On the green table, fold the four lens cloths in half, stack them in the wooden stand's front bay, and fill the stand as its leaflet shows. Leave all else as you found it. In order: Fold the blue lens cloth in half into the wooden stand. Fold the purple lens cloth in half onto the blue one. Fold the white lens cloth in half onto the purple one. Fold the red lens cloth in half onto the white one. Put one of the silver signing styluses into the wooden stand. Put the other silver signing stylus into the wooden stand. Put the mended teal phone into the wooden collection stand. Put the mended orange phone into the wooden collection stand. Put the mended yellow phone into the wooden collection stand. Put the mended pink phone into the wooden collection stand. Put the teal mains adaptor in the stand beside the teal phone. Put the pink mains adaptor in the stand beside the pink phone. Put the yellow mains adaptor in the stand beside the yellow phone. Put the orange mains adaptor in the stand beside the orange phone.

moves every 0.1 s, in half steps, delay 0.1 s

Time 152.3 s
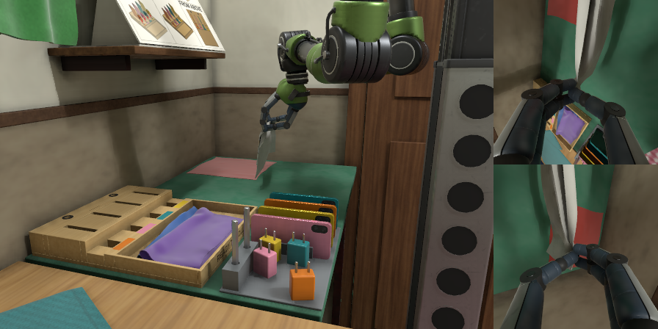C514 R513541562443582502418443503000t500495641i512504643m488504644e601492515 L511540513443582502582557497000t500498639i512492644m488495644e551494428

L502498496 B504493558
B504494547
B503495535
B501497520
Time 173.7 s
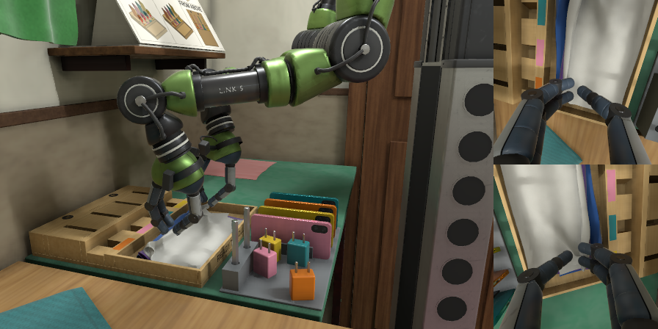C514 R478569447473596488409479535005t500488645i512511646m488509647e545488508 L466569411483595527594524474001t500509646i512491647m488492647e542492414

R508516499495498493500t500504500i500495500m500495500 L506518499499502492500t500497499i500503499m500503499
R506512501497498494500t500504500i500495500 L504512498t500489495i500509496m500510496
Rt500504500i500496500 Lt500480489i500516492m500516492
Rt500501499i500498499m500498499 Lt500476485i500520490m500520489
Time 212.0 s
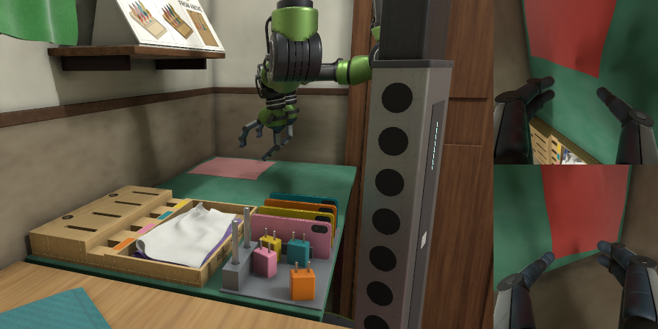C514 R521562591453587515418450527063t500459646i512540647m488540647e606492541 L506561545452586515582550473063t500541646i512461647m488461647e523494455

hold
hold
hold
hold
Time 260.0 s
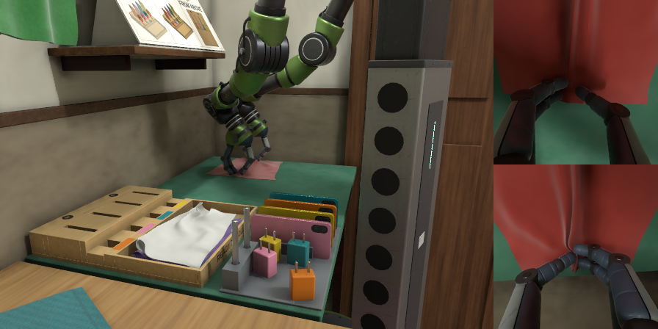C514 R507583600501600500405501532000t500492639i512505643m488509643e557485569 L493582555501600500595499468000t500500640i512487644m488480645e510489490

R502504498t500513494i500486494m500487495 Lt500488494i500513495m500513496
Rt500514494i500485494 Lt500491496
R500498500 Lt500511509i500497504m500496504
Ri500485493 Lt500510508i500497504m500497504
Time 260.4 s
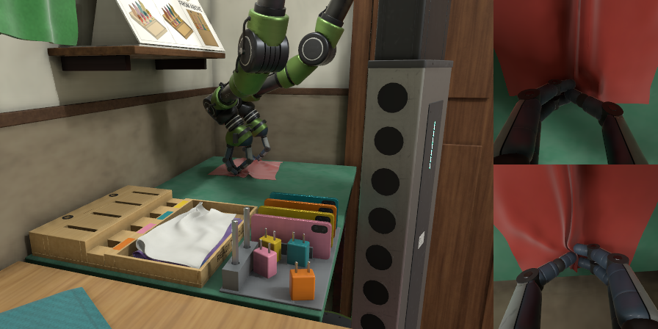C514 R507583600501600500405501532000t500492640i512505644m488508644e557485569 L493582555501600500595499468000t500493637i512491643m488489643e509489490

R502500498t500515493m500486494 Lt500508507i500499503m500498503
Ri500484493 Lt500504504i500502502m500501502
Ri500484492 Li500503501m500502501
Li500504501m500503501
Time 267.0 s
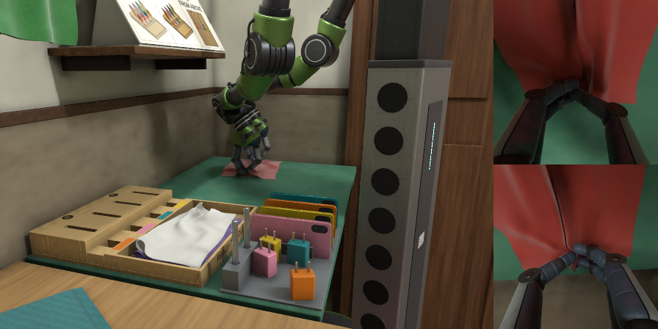C514 R508581600497600501405497532000t500493641i512505645m488507644e561487567 L499581554497600501595503468000t500499639i512497643m488496643e514491485

R515472494507500525500i500482491 L504472496508500523500i500513493
R519466492509500531500t500517492 L507466495509500529500m500514493
R523462488510500535500 L509460493512500534500t500487492
R528456487512500538500t500517491 L513456491512500538500i500513493
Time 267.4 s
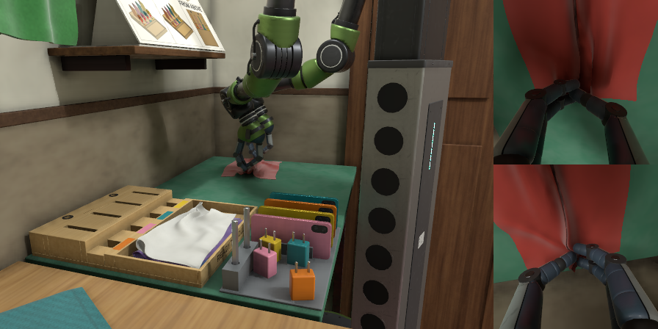C514 R510576599482598506407481532000t500493641i512505646m488507644e575492560 L499577553482598505593518469000t500499639i512497643m488496644e518493477

R532452483514500538500i500481490m500485493 L517452488514500538500
R536448482514500538500t500517491 L522448484514500540500
R538442480512500538500 L526442483512500538500
R541438478512500534500m500484492 L530438481512500534500
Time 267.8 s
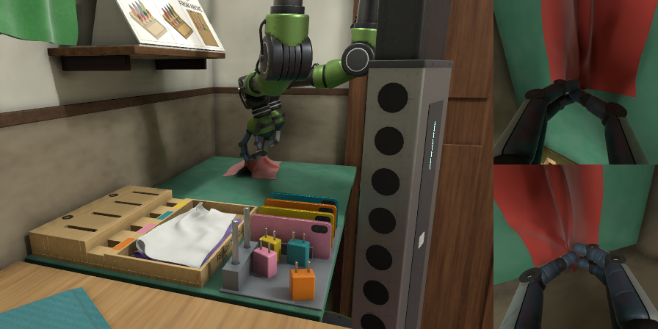C514 R514568597462592513413460529000t500493641i512505646m488507645e592494550 L502568551462592512587540471000t500499639i512497643m488496644e522494466

R543434476509500529500 L532436479511500527500
R545432475508500523500 L535434476508500523500
R545430473506500519500 L537432474506500519500
R544430469506500515500 L537430472504500515500
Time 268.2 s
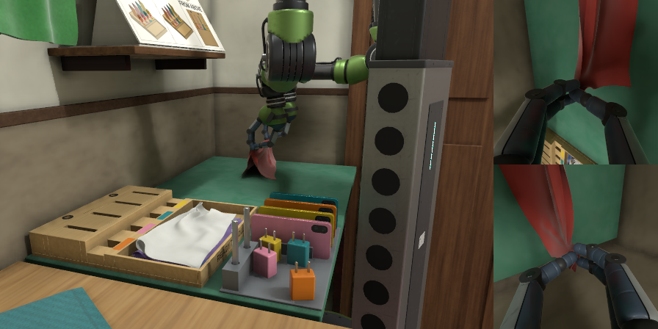C514 R521557593449585517420447527000t500494641i512505646m488507645e606492540 L507558548449585517580553473000t500499639i512497643m488496644e522494458

R540432468 L535432472
R536434468 L531434469
R529438471 L527438473
R523446474500500502500 L521446474
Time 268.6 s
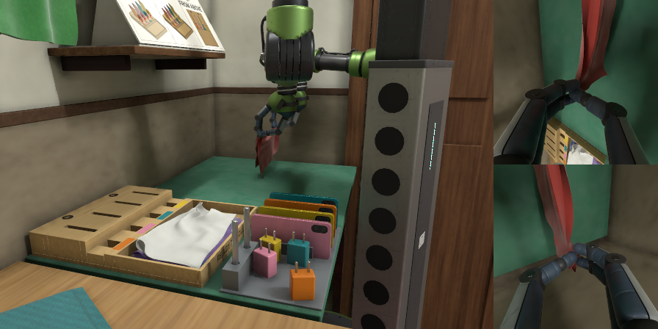C514 R527547588446582519422443526000t500494641i512505646m488507645e615489535 L512547544446582518578557474000t500499639i512497643m488496644e521493452

R516456480 L516456480
R512466483 L512466483
R507478489 L507478489
hold
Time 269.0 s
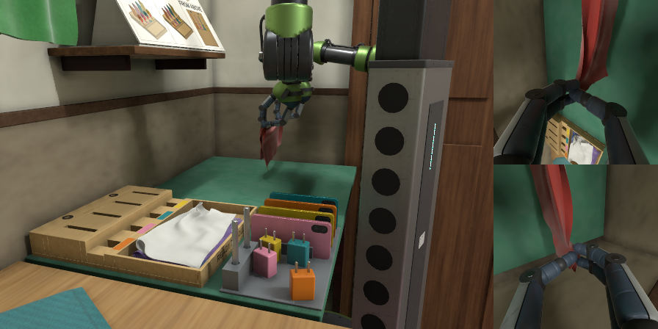C514 R529540586446582518422443526000t500494641i512505646m488507645e618488533 L514541541446582518578557474000t500499639i512497643m488496644e520493450

L502496496
hold
hold
hold
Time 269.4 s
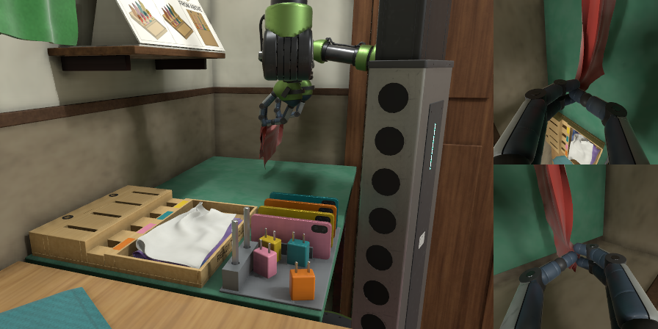C514 R529540585446582518422443526000t500494641i512505646m488507645e618488533 L515540540446582518578557474000t500499639i512497643m488496644e520493450

hold
hold
hold
hold
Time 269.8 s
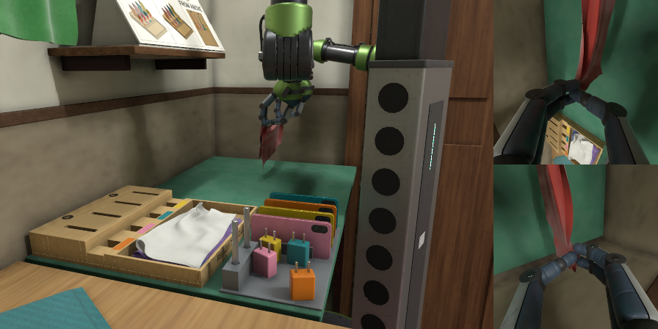C514 R529540585446582518422443526000t500494641i512505646m488507645e618488533 L515540540446582518578557474000t500499639i512497643m488496644e520493450

hold
hold
hold
hold
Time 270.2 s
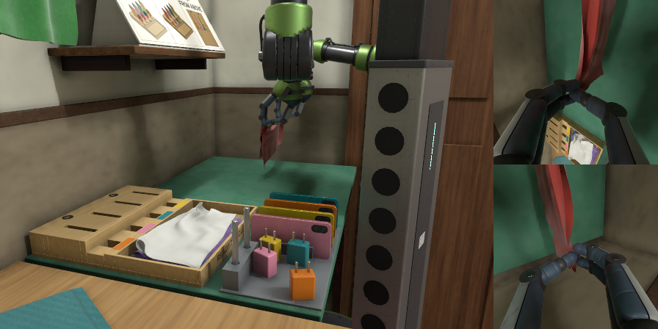C514 R529540585446582518422443526000t500494641i512505646m488507645e618488533 L515540540446582518578557474000t500499639i512497643m488496644e520493450

hold
B499501504
B496503514
B492506528
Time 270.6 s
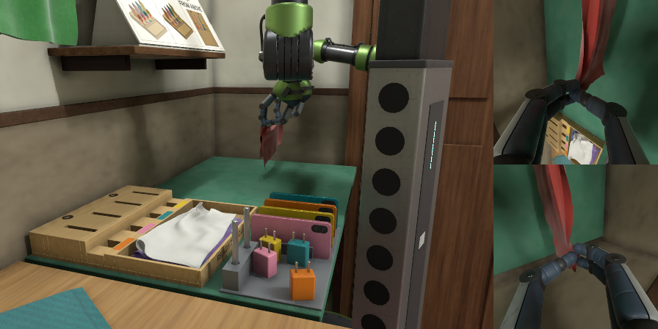C514 R528540584445582517422443525000t500494641i512505646m488507645e618488533 L514540539446582516579557475000t500499639i512497643m488496644e521493448

B488508541
B485510552
B482512562
B480514569
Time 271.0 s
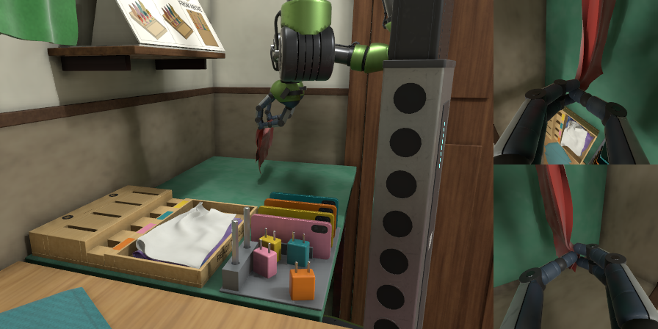C514 R517540569443582509419443513000t500494641i512505646m488507645e614488532 L510540522444582508581557487000t500499639i512497643m488496644e531493434

B479515573
B479514574
B480513572
B481513567
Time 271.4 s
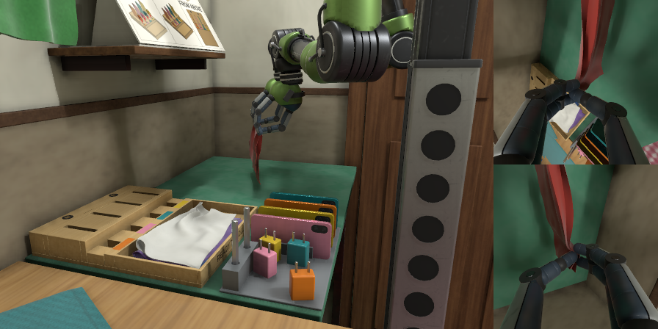C514 R506540544443582496418443494000t500494641i512505646m488507645e608488530 L509540497444582496582557506000t500499639i512497643m488496644e550493416

B483512560
B486510551
B489508539
B493506526
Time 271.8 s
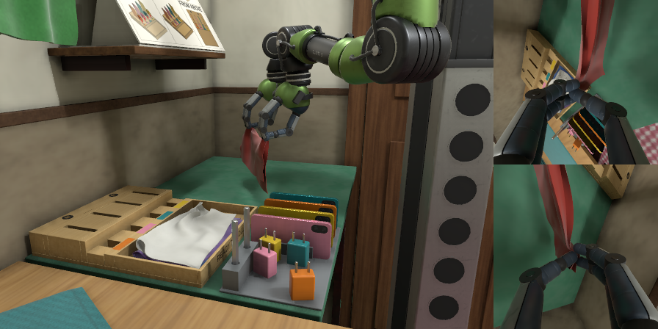C514 R502540525444582487420443482000t500494641i512505646m488507645e605488528 L513540479445582487580557519000t500499639i512497643m488496644e565493406

B497503512
hold
hold
hold
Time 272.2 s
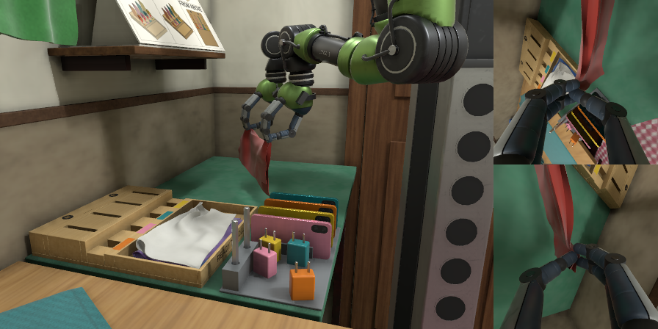C514 R501540523444582486421443480000t500494641i512505646m488507645e604488527 L513540477445582486580557520000t500499639i512497643m488496644e567493404

hold
hold
R502498496 L500498496
R501498492500504500500 L493498491500504500500
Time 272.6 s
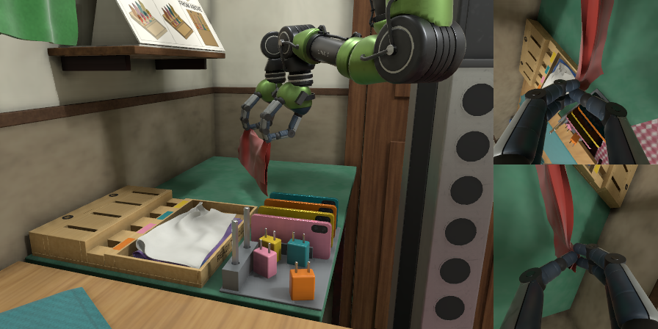C514 R501540523444582486421443480000t500494641i512505646m488507645e604488527 L513540477445582486580557520000t500499639i512497643m488496644e567493405

R498496486500508500500 L484496482500510500500
R495492473500516500500 L469494469500516500500
R492490459500522500500 L456490457500522502500
R490488445500526500500 L446488442502526502500
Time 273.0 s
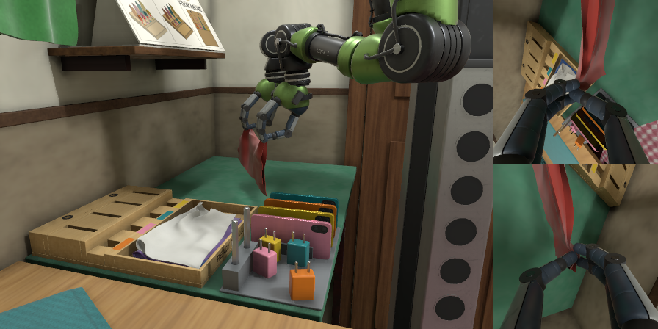C514 R500539520443582490419443486000t500494641i512505646m488507645e603488530 L508539474444582490581557514000t500499639i512497643m488496644e569492403

R489488434500530500500 L439486431502530502500
R488488428500530500500 L436486423500532502500
R488490422500530500500 L436488419500530502500
R487490418500528500500 L439490417500528502500
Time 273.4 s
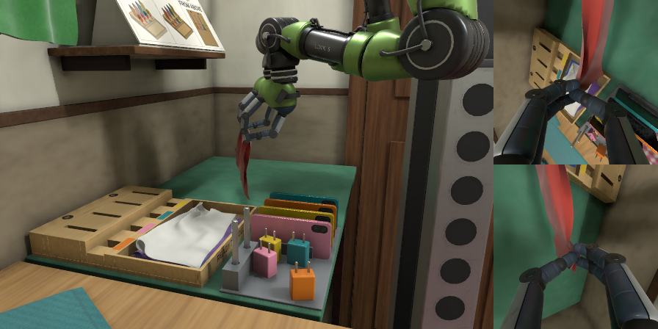C514 R498537509443582500418443499000t500494641i512505646m488507645e597490536 L498537462443582500582557501000t500499639i512497643m488496644e576491402

R485492414498526500500 L441492415500526502500
R486492410498524500500 L443492413498524502500
R484494406498522500500 L445492412498524502500
R484494404498520500500 L450494408498522502500
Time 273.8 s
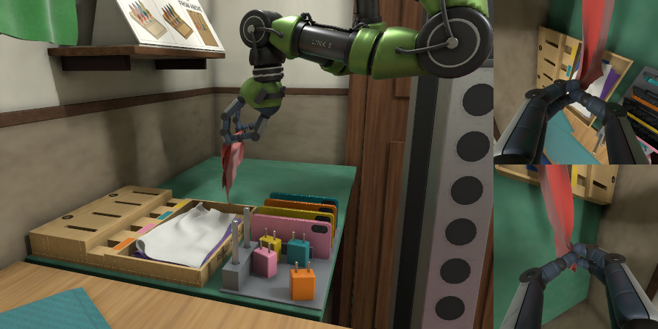C514 R495536495443582508419442511000t500494641i512505646m488507645e586492536 L488536449444582509581557489000t500499639i512497643m488496644e582491407

R484494402498520500500 L454496406498520502500
R485496400498518500500 L460498405498516502500
R487498398500516500500 L464498402498516500500
R487498398500514500500 L469498400500514500500
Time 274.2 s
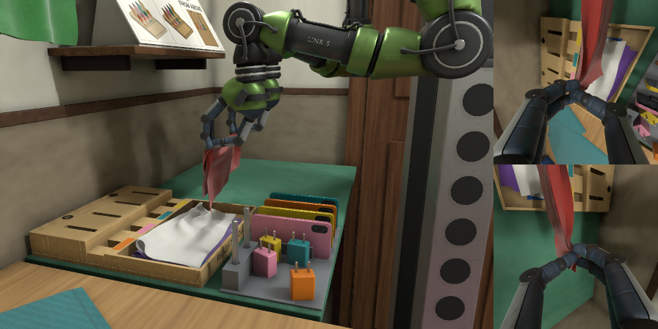C514 R492536479444582514421442520000t500494641i512505646m488507645e574494529 L481536434444582515579557480000t500499639i512497643m488496644e582491414

R489498396500512500500 L471498400500514500500
R491498396498510500500 L472498402498510502500
R493500397498508500500 L476500405498506502500
R498502405 L486502410
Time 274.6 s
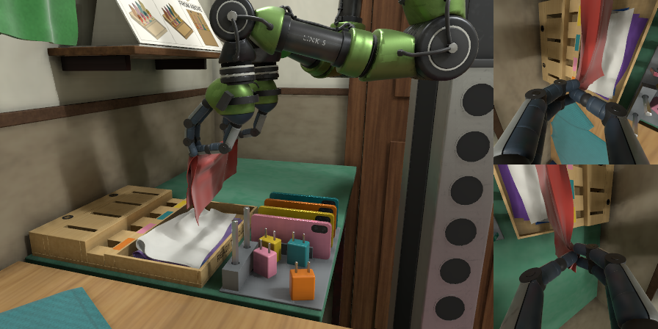C514 R490536462445582518422442525000t500494641i512505646m488507645e565493519 L476536418446582519578558475000t500499639i512497643m488496644e578492419

R503504416 L495504417
R505504434 L503506434498500500500
R507504451 L507504451
R505502470 L507502471
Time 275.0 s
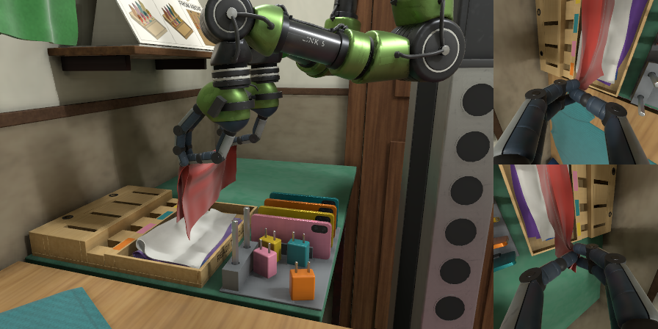C514 R490537450445582519422442526000t500494641i512505646m488507645e560492512 L475537406446582519578558474000t500499639i512497643m488496644e575493421

hold
hold
hold
hold
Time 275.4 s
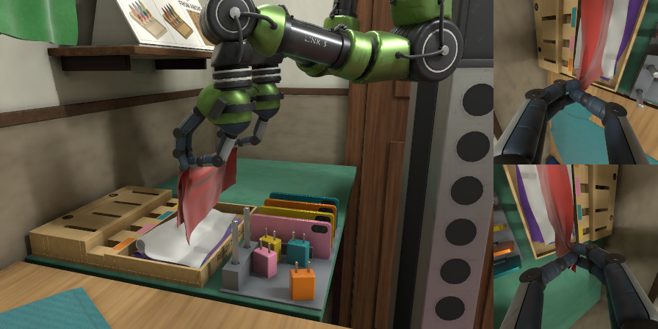C514 R490537448445582518422443526000t500494641i512505646m488507645e559491511 L476537404446582518578557474000t500499639i512497643m488496644e575493422

hold
hold
L502498502
R502500504 L502498504
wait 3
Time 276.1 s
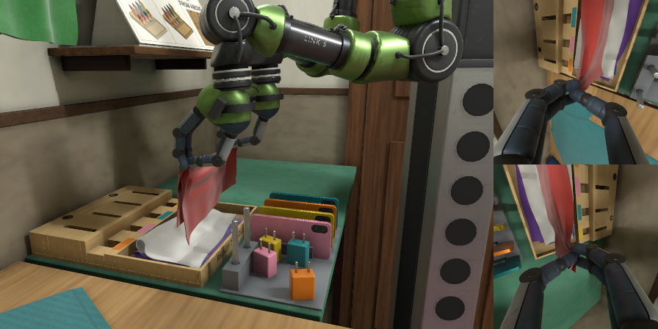C514 R490537449446582518422443526000t500494641i512505646m488507645e559491511 L475537404446582518578557474000t500499639i512497643m488496644e575493421

R502498502 L502496502
R496496504 L496496504
R487494507 L485494508
R473492511 L473492511
R460490516 L462490516
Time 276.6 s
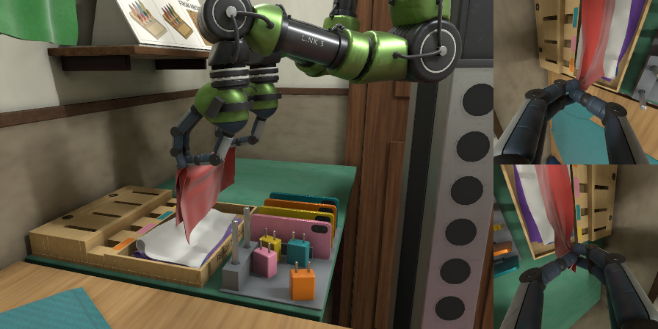C514 R488536449445582518422443526000t500494641i512505646m488507645e558491511 L473536405445582518578557474000t500499639i512497643m488496644e573493421

R452490519 L452488519
R446490520 L446490520
R446492520 L443492522
R447496520 L446496520
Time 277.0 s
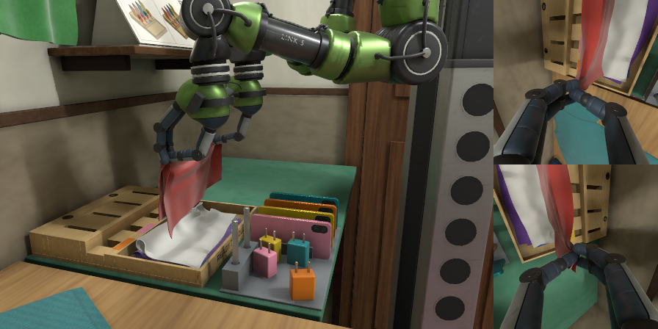C514 R479535452446582518422443526000t500494641i512505646m488507645e555490509 L465535408446582518578557474000t500499639i512497643m488496644e565494418

R450498519 L447496520
R454498517 L450498519
R462500516 L458500518
R473502511 L466502514
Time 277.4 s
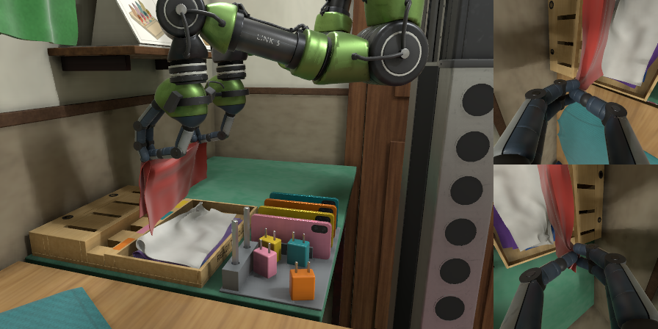C514 R472535455446582518422443526000t500494641i512505646m488507645e551489508 L456535411446582518578557474000t500499639i512497643m488496644e557494417

R483506508 L477506510
R491512505 L487512507
R496514504 L493514505
R500516504 L498516504
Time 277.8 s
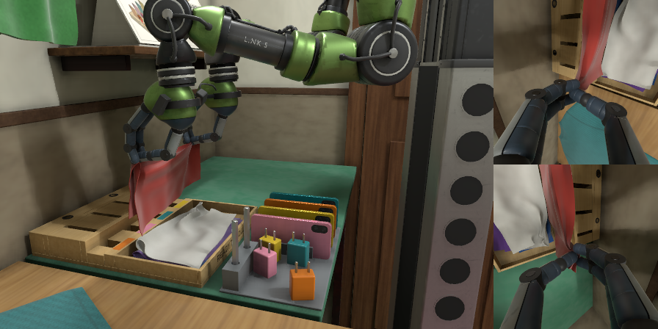C514 R469537456446582518422443526000t500494641i512505646m488507645e550489508 L453537412446582518578557474000t500499639i512497643m488496644e555494417

R502518502 L502516502
R502518502 L504516500
R504516502 L506516501
R504514500498500498500 L510514499500500498500
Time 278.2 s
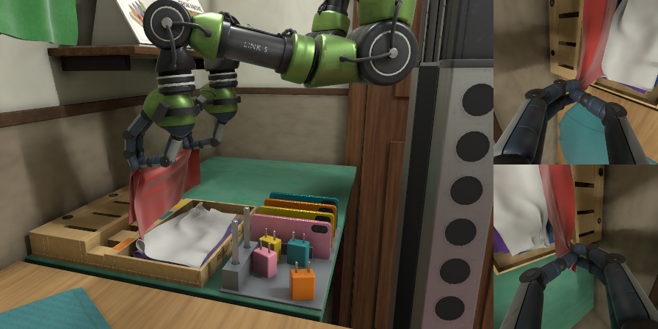C514 R469540456445582518422442526000t500494641i512505646m488507645e550489508 L453540412446582518578557474000t500499639i512497643m488496644e555494417

R506514501 L512512499
R506512501 L512510497498500498500
R506508501 L512508497
R506506501500500498500 L510506499
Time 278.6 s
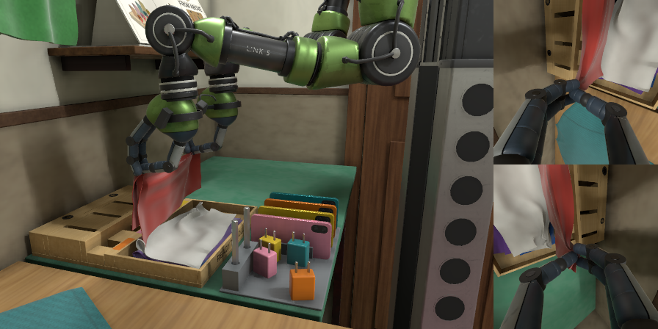C514 R469542456446583518422444526000t500494641i512505646m488507645e550489508 L454542411447583518578556474000t500499639i512497643m488496644e556494417

hold
hold
hold
hold
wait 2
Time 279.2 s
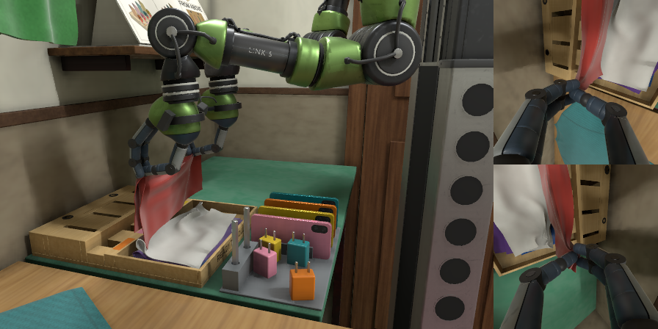C514 R470543455447583518421444526000t500494641i512505646m488507645e550489508 L455543411447583518578556474000t500499639i512497643m488496644e557494417

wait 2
R502496502 L502496500
R502492502500500502500 L502492500
R502486502 L502486500
R504480500 L502480502500500502500
R502476500500500502500 L500476502
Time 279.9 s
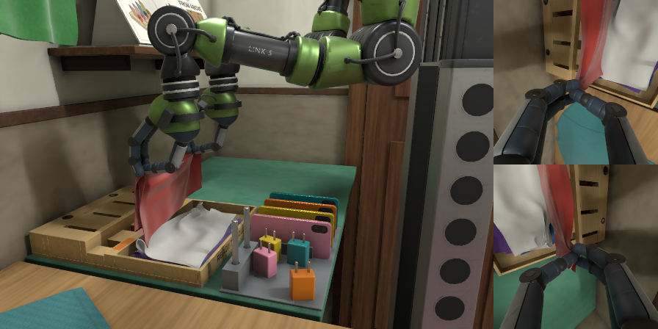C514 R470541455447583518422444526000t500494641i512505646m488507645e550489508 L455541411446583518578556474000t500499639i512497643m488496644e556494417

R502474502 L500476504502500502500
R500476502 L493476505
R498478504 L487476507
R494484503 L479482508
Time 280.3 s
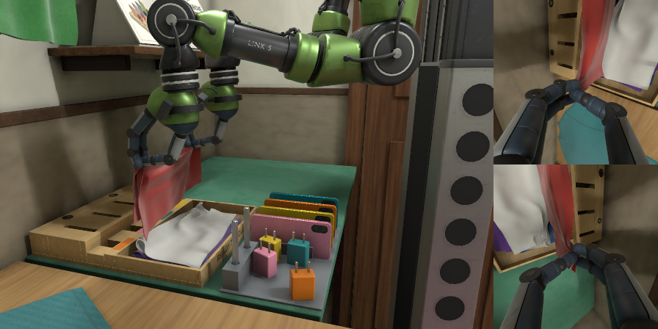C514 R469537455446582518422443526000t500494641i512505646m488507645e550489508 L454537411446582518578557474000t500499639i512497643m488496644e555494417

R493490505 L475490509
R491496505 L475496511
R493500505 L479500510
R496504504 L485504506
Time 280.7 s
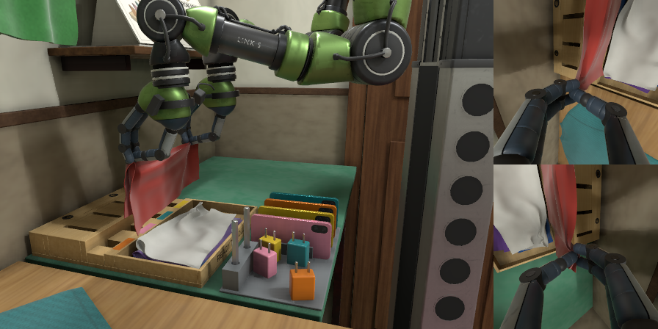C514 R468536456446582518422443526000t500494641i512505646m488507645e549489507 L450536413446582518578557474000t500499639i512497643m488496644e551493417

R498508504 L491508505
R500514502 L498514504
R500518502 L502518502
R502520502 L504518500
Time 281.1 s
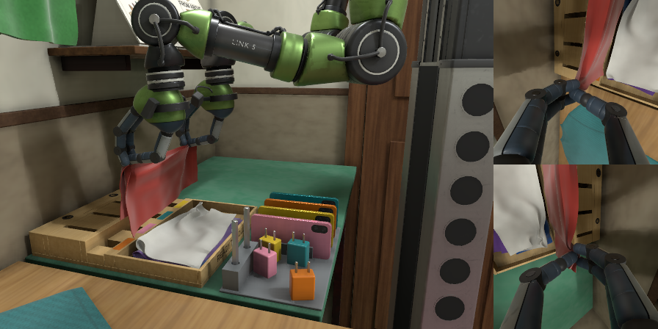C514 R467538456446582518422443526000t500494641i512505646m488507645e549489507 L448539413446582518578557474000t500499639i512497643m488496644e550493416

R502518502 L506518501
R504516500 L508516499498500500500
R506514501498500500500 L512516499498500498500
R508514501 L512512499
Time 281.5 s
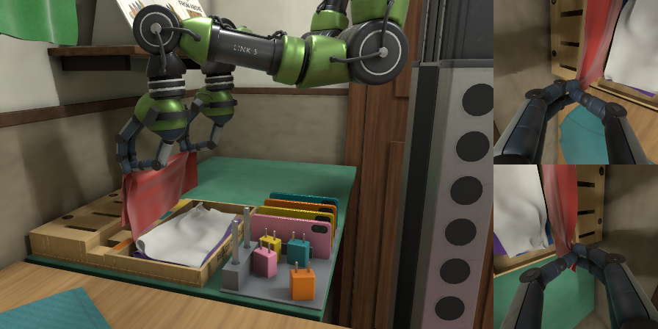C514 R467541456446582518422443526000t500494641i512505646m488507645e549489507 L449542413446582518578557474000t500499639i512497643m488496644e551493417

R506512501498500498500 L512510497
R506508501 L512508497
R504506500
L508502501
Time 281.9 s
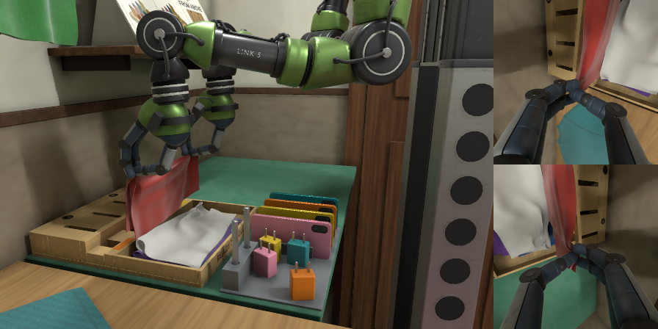C514 R468543456447583517421444526000t500494641i512505646m488507645e549489508 L451543412447583518578556474000t500499639i512497643m488496644e553493417

hold
L504500500500500498500
hold
hold
